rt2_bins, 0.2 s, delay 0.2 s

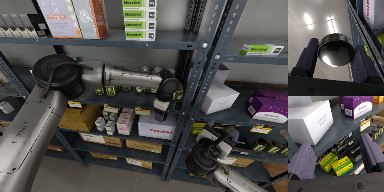R 612 -80 1298, 95 -32 0, -32 -95 0, 72. L 578 159 1284, 0 0 -100, 100 -1 0, 54. Base. Head 32 37. Camera 234 46 1658, 68 42 -60, 53 -85 0

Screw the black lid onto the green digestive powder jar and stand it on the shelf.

0 128 128 128 128 128 128 60 128 128 128 128 128 128 152 124 138 144 128 128
